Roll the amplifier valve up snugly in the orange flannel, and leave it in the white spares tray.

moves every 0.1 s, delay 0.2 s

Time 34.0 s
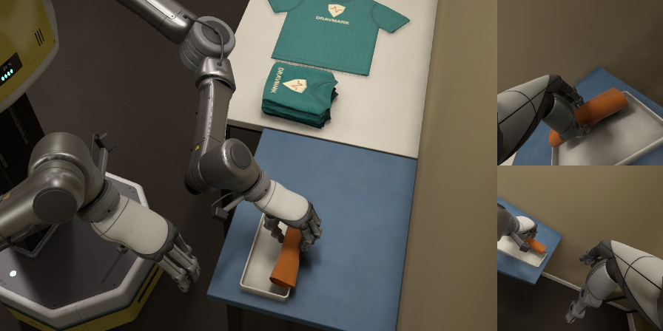C553 R460703361500600500592500460104t509490633i525612635m507613635r489613631e362672330 L518755397517598494407518531031t514477635i525429636m506430636r488430632e472713497

L487511505t502482496
L490511504t502482496
L493508503t502482496
L496504502t502482496
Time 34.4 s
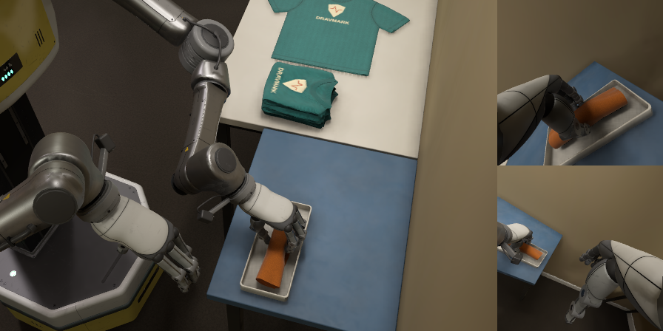C553 R460703360500600500592500460104t509490633i525612635m507613635r489613631e362672330 L511761399516598494407517531031t514477635i525429636m506430636r488430632e471717499

Lt502482496
Lt502482496
L500500501t502482496
Lt502483497i499509498
Lt501488498i500503499m500500499r500499499
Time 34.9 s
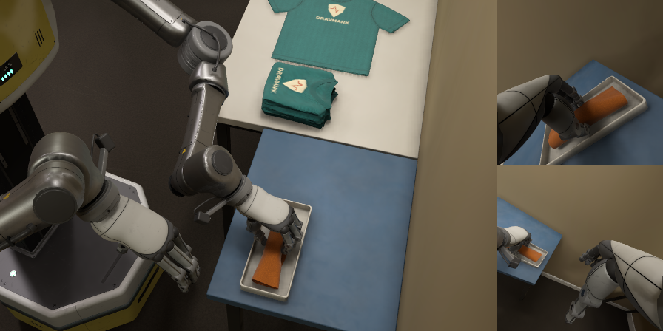C553 R460703360500600500592500460104t509490633i525612635m507613635r489613631e362672330 L510762399516598495407517532031t514477635i525429636m506430636r488430632e470718500

Lt500496499i500496500m500494500r500493499
Lt500501500i500492500m500492500r500491499
Lt500502500i500493500m500493500r500492500
Lr500496500
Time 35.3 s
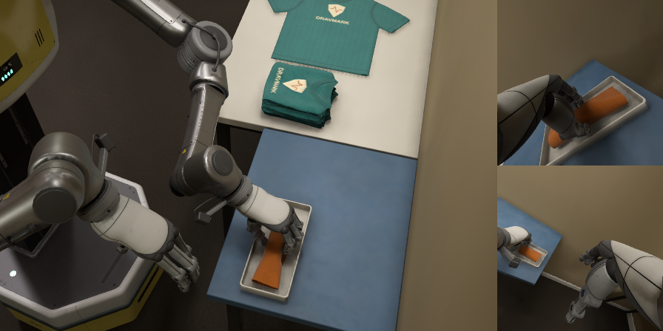C553 R460703360500600500592500460104t509490633i525612635m507613635r489613631e362672330 L510762399516599495407517532032t514476635i525427636m506427636r488427632e470718499

Lm500499500
hold
L499496502i500501500
L500487501
L500478501
